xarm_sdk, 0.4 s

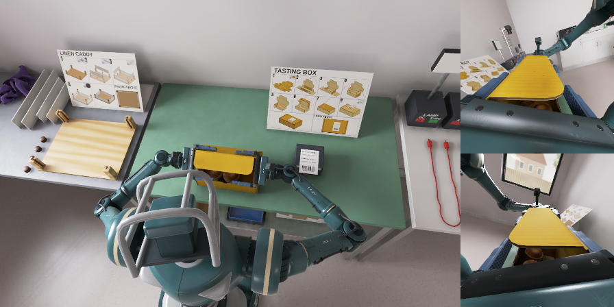R 407 -46 165, 0 100 0, 87 0 49, 110. L 406 53 169, 2 -100 1, -88 -2 -48, 110. Base. Camera -115 -219 1220, 48 17 -86, 18 -98 -9
right.set_servo_cartesian([407.3, -46.4, 165.0, 89.8, -60.9, -179.7])
right.set_gripper_position(850)
left.set_servo_cartesian([406.4, 53.3, 169.4, -88.8, -61.2, 179.8])
left.set_gripper_position(850)
base.move(0.0, 0.0, 0.0)

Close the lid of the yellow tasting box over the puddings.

right.set_servo_cartesian([402.0, -64.4, 167.3, 90.2, -71.4, -179.3])
left.set_servo_cartesian([402.2, 70.6, 172.4, -88.2, -71.4, 178.6])
base.move(0.1, -0.2, 0.0)
